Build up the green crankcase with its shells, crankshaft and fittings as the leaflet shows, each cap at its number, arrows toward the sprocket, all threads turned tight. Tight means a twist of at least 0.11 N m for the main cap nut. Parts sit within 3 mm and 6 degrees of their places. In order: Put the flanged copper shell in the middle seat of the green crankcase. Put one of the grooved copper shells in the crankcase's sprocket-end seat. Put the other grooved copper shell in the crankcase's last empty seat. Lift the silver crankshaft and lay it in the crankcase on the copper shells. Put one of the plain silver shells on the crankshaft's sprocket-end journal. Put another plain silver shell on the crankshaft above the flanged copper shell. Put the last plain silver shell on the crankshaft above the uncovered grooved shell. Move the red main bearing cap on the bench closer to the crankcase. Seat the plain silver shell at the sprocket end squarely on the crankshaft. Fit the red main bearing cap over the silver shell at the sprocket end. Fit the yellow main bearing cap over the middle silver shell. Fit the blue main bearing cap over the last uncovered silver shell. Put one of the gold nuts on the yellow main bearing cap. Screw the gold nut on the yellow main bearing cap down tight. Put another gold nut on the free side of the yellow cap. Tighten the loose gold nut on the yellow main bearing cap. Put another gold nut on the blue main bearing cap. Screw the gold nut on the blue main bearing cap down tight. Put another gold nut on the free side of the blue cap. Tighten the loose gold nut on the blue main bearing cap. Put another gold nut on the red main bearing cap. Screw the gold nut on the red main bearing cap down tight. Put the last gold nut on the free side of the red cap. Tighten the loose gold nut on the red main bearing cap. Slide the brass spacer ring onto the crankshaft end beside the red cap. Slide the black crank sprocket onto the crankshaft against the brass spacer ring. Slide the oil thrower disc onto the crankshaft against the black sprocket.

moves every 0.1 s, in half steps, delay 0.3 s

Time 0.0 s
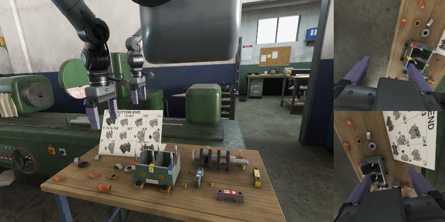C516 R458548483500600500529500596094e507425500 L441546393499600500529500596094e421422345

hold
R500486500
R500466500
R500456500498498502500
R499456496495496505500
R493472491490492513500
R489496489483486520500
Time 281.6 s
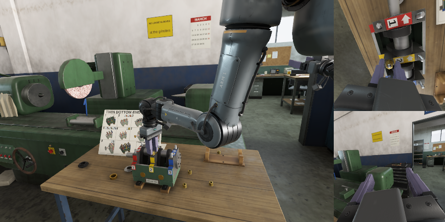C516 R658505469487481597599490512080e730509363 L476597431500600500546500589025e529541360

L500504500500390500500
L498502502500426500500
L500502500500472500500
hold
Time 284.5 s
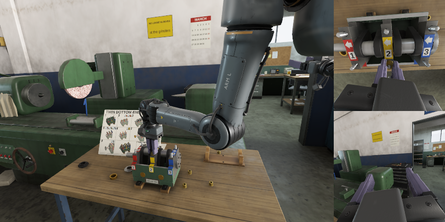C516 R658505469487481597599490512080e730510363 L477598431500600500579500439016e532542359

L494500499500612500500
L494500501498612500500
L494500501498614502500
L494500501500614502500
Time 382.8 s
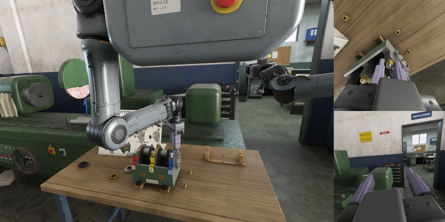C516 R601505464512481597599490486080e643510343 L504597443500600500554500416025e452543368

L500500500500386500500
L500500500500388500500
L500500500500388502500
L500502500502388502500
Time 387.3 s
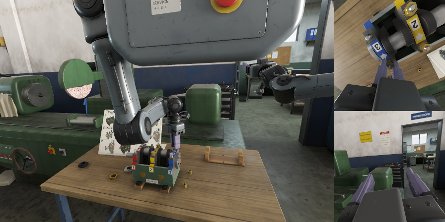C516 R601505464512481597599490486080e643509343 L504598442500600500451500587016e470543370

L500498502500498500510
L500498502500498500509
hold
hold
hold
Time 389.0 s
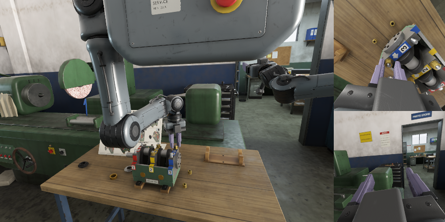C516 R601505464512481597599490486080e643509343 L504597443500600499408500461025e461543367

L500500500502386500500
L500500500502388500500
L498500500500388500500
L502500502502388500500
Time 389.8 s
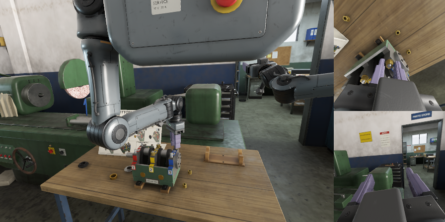C516 R601505464512481597598490486080e643509343 L504597443500600500554500416025e452543368

L500500500502388500500
L500500500500388500500
L500500500500386500500
L500502500500386502500e494500533
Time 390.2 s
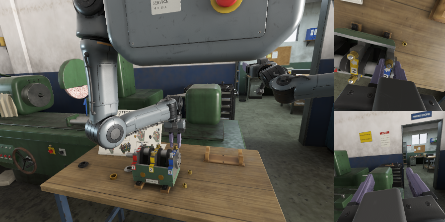C516 R601505464512481597599490486080e643509343 L504597443500600500599500487025e449543371

L498504500500388502500
L500502502500414500500
L500502500500460500500
hold
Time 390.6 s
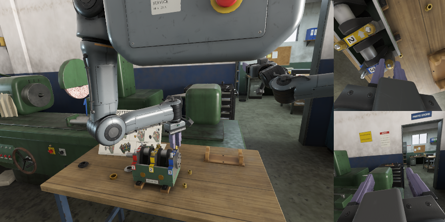C516 R601505464512481597599490486080e643509343 L504597443500600500573500568025e448543376

hold
L500500500500502500475
hold
hold
hold
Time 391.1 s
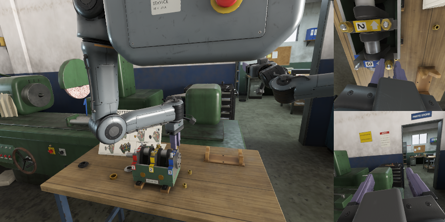C516 R601505464512481597599490486080e643509343 L504598443500600500551500586025e448543379

hold
hold
L500500500500508500500
L500500500500546500500
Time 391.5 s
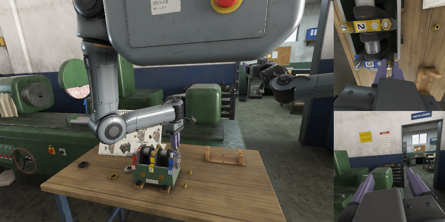C516 R601505464512481597599490486080e643509343 L504598443500600499552501586016e448543379

L500500500500588500500
L500500500500606500500
L500500500498610500500
L500500500498612500500
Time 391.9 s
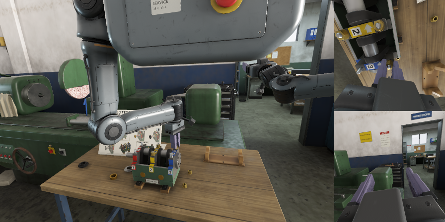C516 R601505464512481597599490486080e643509343 L504598443500600500571500570016e448543378

L500500500498610500500
L500500500498610500500
L498500500498610500500
L498500500498610500500
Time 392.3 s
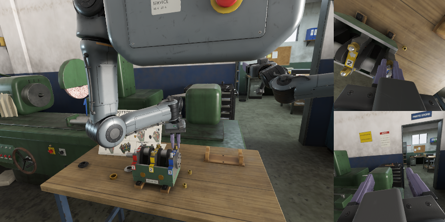C516 R601505464512481597599490486080e643509343 L504598443500600500600500493016e449543372

L498500500498610500500
L498500500498610500500
L498500500498610500500
L498500502498610500500
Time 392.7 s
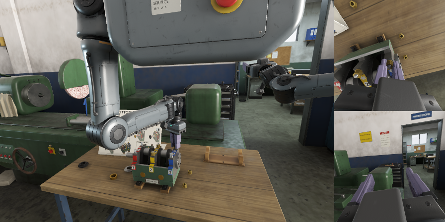C516 R601505464512481597598490486080e643509343 L504598443500600500560500420016e451543369

L498500502498610500500
L496500501500610500500
L498500502500610500500
L497500504498610500500
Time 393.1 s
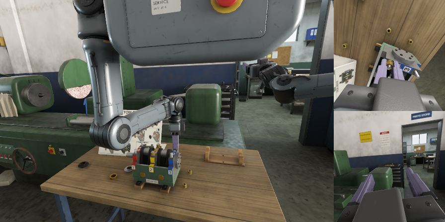C516 R601505464512481597598490486080e643509343 L504598442500600500480500402016e454543367

L497500504500610500500e518500504
L497500504500610500500
L497500504500610500500
L497500504500610500500
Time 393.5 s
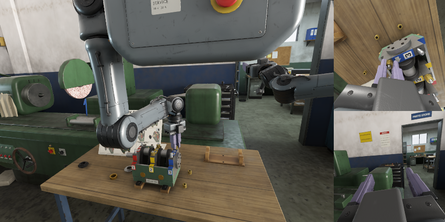C516 R601505464512481597598490486080e643509343 L504598442500600500408500460016e460543367

L499500504500602500500
L499500504500562500500
L500500502500522500500
hold
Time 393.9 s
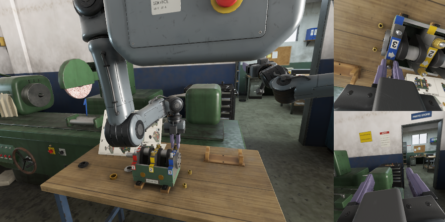C516 R601505464512481597598490486080e643510343 L504598442500600500405500532017e464543368

hold
L498500500500502502510
hold
hold
hold
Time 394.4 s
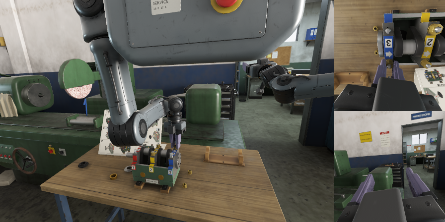C516 R601505464512481597599490486080e643509343 L504598443500600500412500548018e466543369

hold
hold
L502488502
L502468502
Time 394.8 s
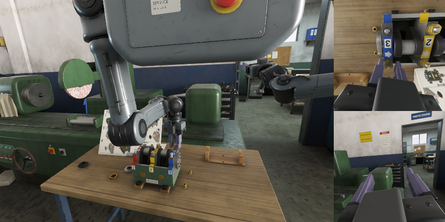C516 R601505464512481597599490486080e643509343 L504598443500600500413500549028e466543369

L506460499502496500500
L511464493504488501500
L523482491510472503500
L542506487519450507500
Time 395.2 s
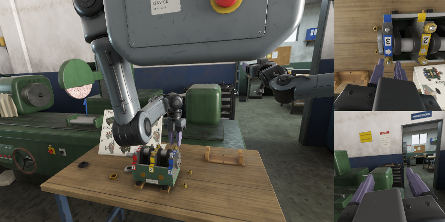C516 R601505464512481597598490486080e643509343 L504592443500600501412499548028e471542367

L553528481524436505500
L555544477526432501500
L555558481527434497500
L546576488527440495500
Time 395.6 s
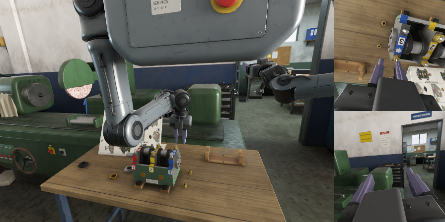C516 R601505464512481597599490486080e643509343 L511591440495599510403493521028e463543369

L533590498523448495500
L515598512517462494500
L505592521511478495500
L497570520506490497500
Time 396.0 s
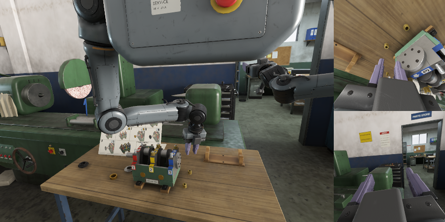C516 R601505464512481597598490486080e643510343 L523608437486595527405495468028e446539400

L498544514502496498500
L499520508
hold
L500500500
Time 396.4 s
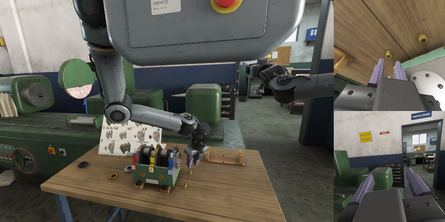C516 R601505464512481597598490486080e643510343 L523623440485594531409499458028e450536409

hold
hold
L499516504500498498505e503502496
L497534510500496498500
L494540511
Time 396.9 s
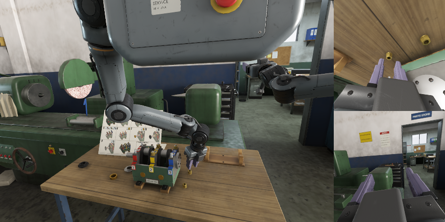C516 R601505464512481597599490486080e643509343 L523625441485594531409499458028e451536409

L494536513500498500500
L494532511
L497528508
L497516506
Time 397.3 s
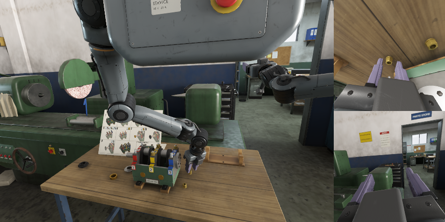C516 R601505464512481597598490486080e643510343 L522632443485594531410500456033e453536410

hold
hold
hold
L500502500500500500467
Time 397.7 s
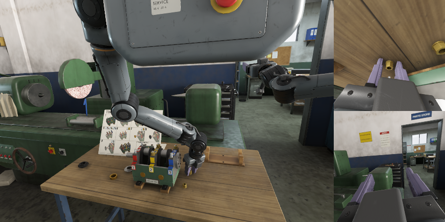C516 R601505464512481597599490486080e643509343 L521637445485594531410500456032e456536410

hold
hold
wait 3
L499490496
L501472492
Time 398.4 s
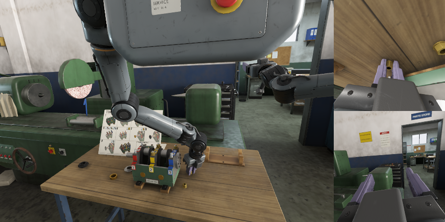C516 R601505464512481597598490486080e643509343 L522637445485594531410500456017e456536410

L506454489
L508440487
L507426481
L501414474500502500500
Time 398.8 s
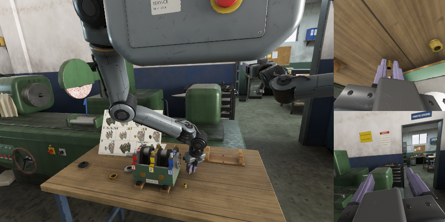C516 R601505464512481597599490486080e643509343 L522632443485594531410500456016e454536410

L492408471500504500500
L478408469500508502500
L464414465500510502500
L450424463500514500500
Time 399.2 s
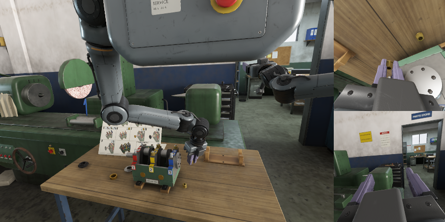C516 R601505464512481597599490486080e643509343 L522612438486594531410501457016e444538404

L436436463500516500500
L426446464500518502500
L430460467500518502500
L443478472502514502500
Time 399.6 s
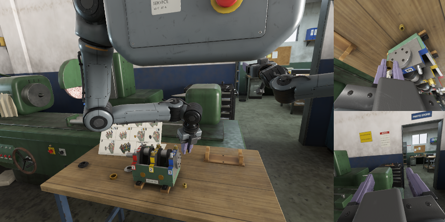C516 R601505464512481597599490486080e643509343 L513597431489594532406501465016e435538395

L462496481502510500500
L483516492500504500500
L494520499
L500512500
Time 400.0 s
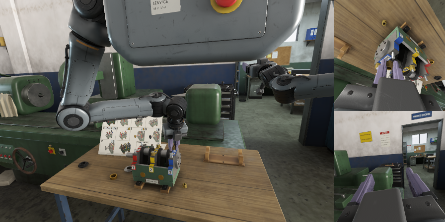C516 R601505464512481597599490486080e643509343 L499590424492594534403500476016e419533388

hold
hold
hold
L500502500
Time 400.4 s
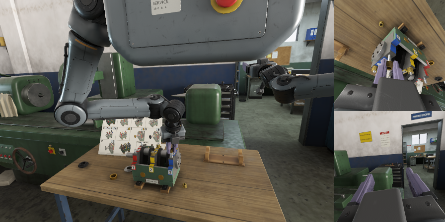C516 R601505464512481597598490486080e643509343 L498593424492594534403500477016e416531391

L502506500
L502508502
L502510502
L500512500
L500512500
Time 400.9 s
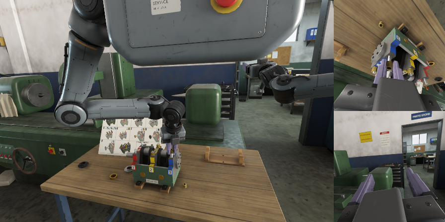C516 R601505464512481597599490486080e643510343 L498593424492594534403500477016e416531392

L500510500
L500510498
L500508500
hold
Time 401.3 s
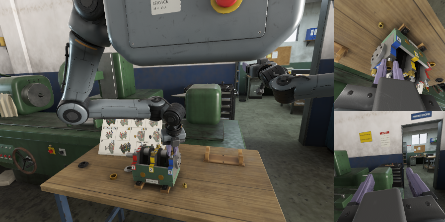C516 R601505464512481597598490486080e643510343 L498596424492594534403500477016e416530394

L500500500
hold
hold
L500500500500500500510
L500500500500500500509
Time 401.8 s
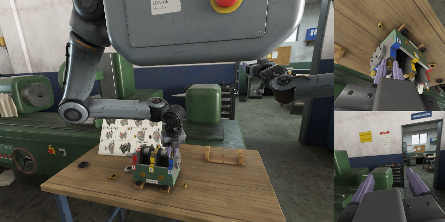C516 R601505464512481597599490486080e643510343 L498597424492594534403500477016e416530396

hold
hold
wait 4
L500500500499492496500
L500500500495478491500
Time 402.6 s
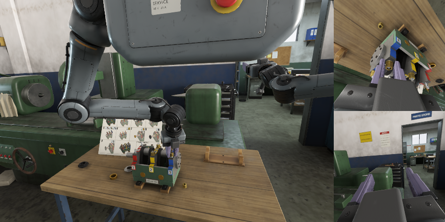C516 R601505464512481597599490486080e643509343 L498597424492594534403500477025e416530396

L502500498490458485500
L504500499487440478500
L502500500485428478500
L500500500484424480500
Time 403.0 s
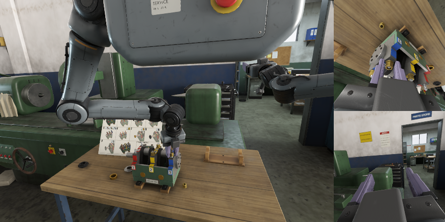C516 R601505464512481597599490486080e643509343 L498597424493595532405503470025e416531393

L498502500484422484500
L498500502484422486500
L502500500483424490500
L502500500485426494500
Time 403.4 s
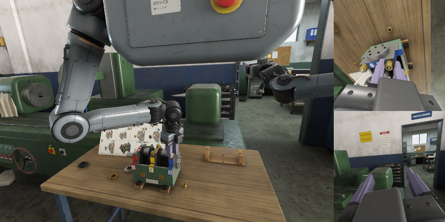C516 R601505464512481597599490486080e643509343 L498597424497599514440509421025e429538362

L502498502490426497500
L500498500496424499500
L500500500500422500500
L500500502502422500500
